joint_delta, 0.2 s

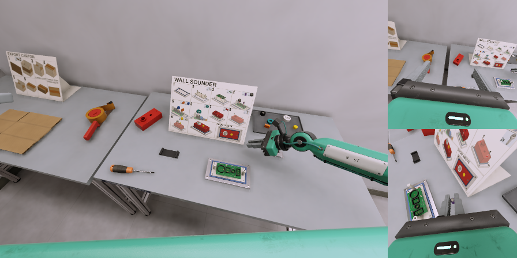R joints 44 71 -72 110 -82 25 -38, 547 -283 93, 43 64 -64, 83 -56 -1, 11. L joints 10 55 45 133 -98 95 7, 442 456 474, 83 -25 -50, -30 -95 -2, 110. Torso joints 746. Base. Head -2 49. Camera 132 -3 684, 66 -3 -75, -4 -100 0

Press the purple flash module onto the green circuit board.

R490502496554502522460489 B500500500 E500500
